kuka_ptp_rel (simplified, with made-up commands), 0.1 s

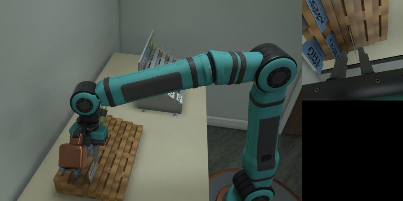R joints -12 6 98 8 74 -77, 704 161 150, 0 13 -99, -100 6 1, 24. Base. Camera 473 739 812, 5 -82 -58, -99 -9 4

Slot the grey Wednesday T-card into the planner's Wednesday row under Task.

PTP_REL {A1 0.06, A2 0.24, A3 0.93, A4 0.05, A5 -1.14, A6 -0.22}
